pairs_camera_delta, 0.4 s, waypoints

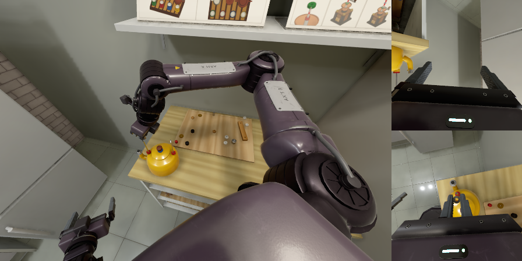R -217 19 540, -41 49 77, 34 -70 63, 14. L -381 293 491, -43 -26 87, -89 26 -36, 110. Base. Head -35 48. Camera 647, 0 -67 -74

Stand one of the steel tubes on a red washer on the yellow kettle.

R: position x=-14 y=+1 z=+7 rotation rx=+0.0 ry=+0.1 rz=+0.1 grip=-14 | L: position x=+0 y=+0 z=+0 | base forward=+0 left=+0 turn_left=+0.0 | head pan=+0.1 tilt=+0.0
